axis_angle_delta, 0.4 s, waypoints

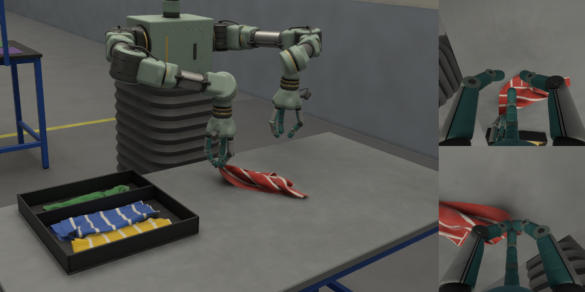R 497 -124 67, 0 -1 -100, -99 -15 0, 3, tips 0 -9 146, 8 5 146, -9 5 146. L 531 108 134, -6 0 -100, 87 49 -5, 31, tips 0 24 147, 20 -11 147, -21 -12 147. Base. Camera 1648 -1045 655, -74 59 -34, 61 79 4

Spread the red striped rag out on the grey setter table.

right position: 0.6 1.8 0.0; rotation: 0.02 0.12 0.99 0.6; gripper: 3.0; thumb: 0.0 2.5 -1.7; index: -3.1 -1.8 -2.7; middle: 3.2 -1.8 -2.7
left position: 0.0 0.0 0.0; rotation: -0.99 0.12 0.00 0.1; thumb: 0.0 0.0 0.0; index: -0.1 0.0 0.0; middle: 0.0 0.0 0.0
base: -0.3 -1.0 -0.5
